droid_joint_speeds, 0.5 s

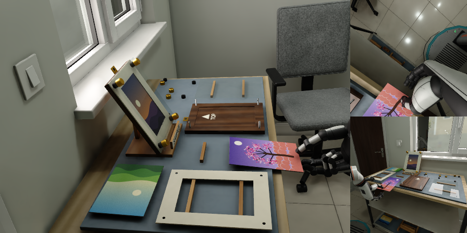R joints 82 1 134 29 54 56, 297 -397 3, 93 -6 -37, -37 2 -93, 32, tips 21 40 176, 33 93 178, 9 93 177, -14 57 94, -30 55 84. Torso joints 327. Base. Camera 552 486 632, 12 -88 -47, -99 -8 -10

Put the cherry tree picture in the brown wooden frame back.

[-0.12, 0.02, -0.03, 0.03, -0.06, 0.12, 0.85, 0.002, 0.020, -0.003, -0.001, -0.014, -0.002, 0.000, -0.011, -0.002, 0.000, 0.001, -0.003, 0.001, 0.001, -0.004, 0.000, 0.000, 0.000, 0.000]
